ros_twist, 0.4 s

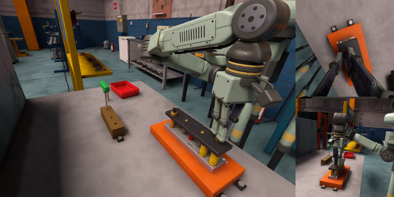R 331 431 134, 0 1 -100, 96 28 0, 10. Base. Camera 497 738 364, 8 -89 -45, -99 -10 3

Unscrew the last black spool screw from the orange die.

twist: {linear: {x: 0.001, y: 0.001, z: 0.003}, angular: {x: -0.01, y: -0.01, z: 2.09}}
gripper: {position: 0.000}
cmd_vel: {linear: {x: 0.000, y: 0.000}, angular: {z: 0.000}}
